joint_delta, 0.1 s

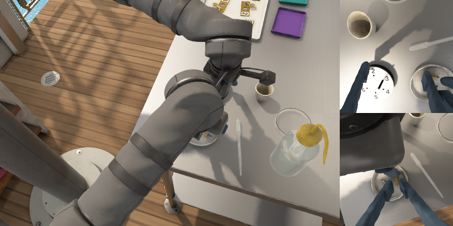R joints 62 24 -58 81 -146 102 136, 639 -72 53, 17 30 -94, 86 -51 -1, 14. L joints 81 -4 -86 36 -139 104 -22, 686 17 29, 6 10 -99, -50 -86 -12, 124. Camera 579 -375 640, -5 51 -86, 100 -1 -6

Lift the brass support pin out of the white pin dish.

R500500500499500500500500 L498499500496500496499500
